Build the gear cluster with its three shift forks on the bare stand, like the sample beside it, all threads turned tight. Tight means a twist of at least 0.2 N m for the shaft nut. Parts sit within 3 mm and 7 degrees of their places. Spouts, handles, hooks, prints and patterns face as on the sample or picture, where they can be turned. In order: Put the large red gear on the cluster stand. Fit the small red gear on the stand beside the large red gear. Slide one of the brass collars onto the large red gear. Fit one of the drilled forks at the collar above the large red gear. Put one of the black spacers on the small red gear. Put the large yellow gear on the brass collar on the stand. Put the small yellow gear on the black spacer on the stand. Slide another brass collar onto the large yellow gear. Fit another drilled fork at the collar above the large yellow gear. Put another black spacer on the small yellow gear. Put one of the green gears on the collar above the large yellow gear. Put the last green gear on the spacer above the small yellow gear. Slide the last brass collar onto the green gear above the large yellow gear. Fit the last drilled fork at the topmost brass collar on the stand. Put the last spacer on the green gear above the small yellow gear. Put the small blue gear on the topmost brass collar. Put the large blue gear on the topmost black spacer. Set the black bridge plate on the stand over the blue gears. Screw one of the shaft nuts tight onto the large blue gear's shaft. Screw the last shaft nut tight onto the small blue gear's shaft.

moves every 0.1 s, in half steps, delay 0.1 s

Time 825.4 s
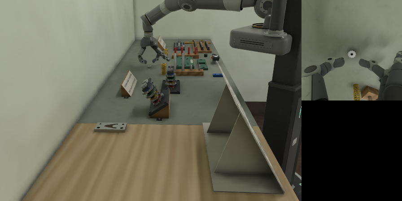C523 R493634726501600500593499536038t500468658i530625657m500530660r470624657e550531653

R498510501
hold
hold
hold
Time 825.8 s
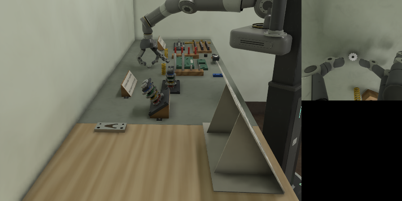C523 R493636727500600500593500536038t500468658i530625657m500530660r470624657e550532654

hold
R504510505t500505500m500495500
R506518510500498500500
R506520510t500502500m500499500
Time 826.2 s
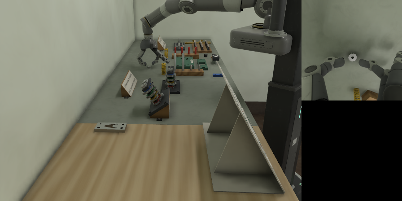C523 R494638728500600500593500537032t500471658i530625657m500527660r470624657e550534655

R501514504t500505498i500498501m500495497r500498502
Rt500501500i500499500m500498500r500501500
Rt500502498i500499501m500492497r500498502
R500500500t500507497i500494505m500486495r500495504
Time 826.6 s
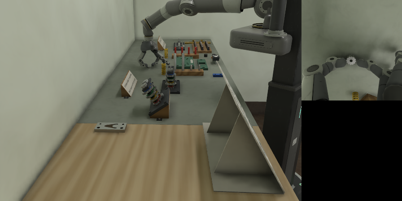C523 R494639728500600500593500537026t500474657i530623658m500523659r470624657e551535656

Rt500501500i500501500m500498500r500500499
Rt500498502i500502498m500503503
Rt500502500i500502499m500496500r500505496
Rt500508497i500495504m500487495r500501499
